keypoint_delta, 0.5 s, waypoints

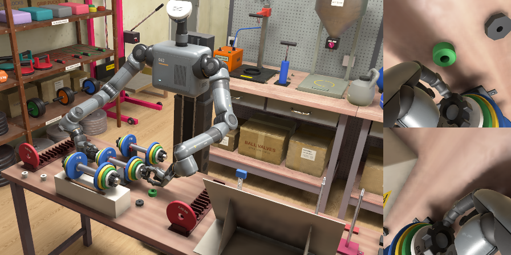R -415 894 1525, 87 1 -49, -11 98 -18, 23, tips 17 18 124, 26 71 125, 6 45 63, -14 43 56. L -147 892 1380, -88 -1 47, -11 -97 -22, 23, tips 17 -19 123, 26 -71 125, 6 -45 63, -14 -43 56. Base. Camera 972, 2 43 90, 100 -5 0

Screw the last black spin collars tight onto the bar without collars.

R502499499495515494503485507t502519496i498482495r500500500 L497501500504513507497486494t504481496i498518495r500500500 B500500500
